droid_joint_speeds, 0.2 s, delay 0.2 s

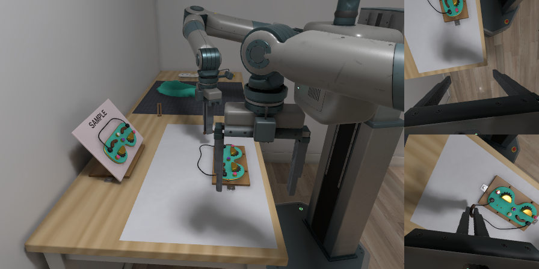R joints 103 24 -107 122 -86 74 -96, 468 -56 68, 0 0 -100, -21 98 1, 12. L joints 125 74 -113 121 -77 94 -57, 457 424 182, 0 0 -100, -97 24 0, 128. Torso joints 621. Base. Camera 621 823 516, -13 -88 -47, -99 15 0

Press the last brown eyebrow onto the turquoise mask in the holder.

[-0.08, -0.31, 0.11, -0.07, -0.02, 0.04, -1.36, 1.00, -0.01, 0.00, -0.01, 0.01, -0.01, -0.01, 0.00, 0.00, 0.007, 0.000, 0.000, 0.00]
